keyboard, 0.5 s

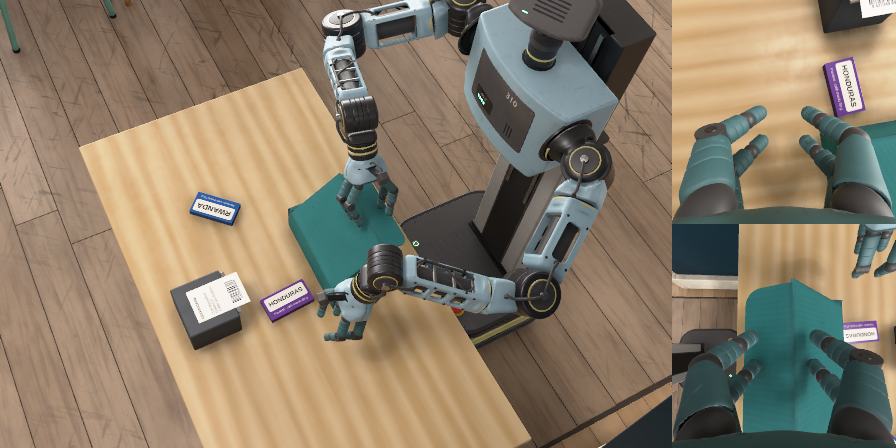R 122 1398 835, 15 86 -48, -89 -9 -44, 53, tips 19 -34 131, 19 34 131, -19 34 131, -19 -34 131. L 48 1458 608, -39 91 -11, -28 0 96, 35, tips 18 26 131, 19 -26 131, -19 -26 131, -19 26 131. Base. Camera 1567, 3 87 50, 100 -4 0

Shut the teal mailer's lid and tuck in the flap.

L> a33 f7 w52
